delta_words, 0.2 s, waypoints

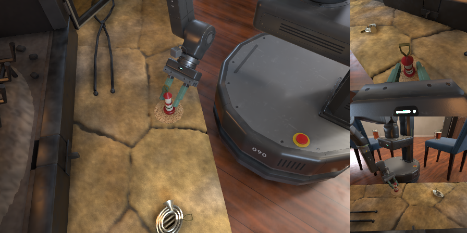R -55 734 535, -46 62 -64, -81 1 59, 42. Camera 793, -4 84 54, 100 5 0

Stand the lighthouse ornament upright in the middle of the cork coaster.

R up 1 away 1 tipaway 0 open 38
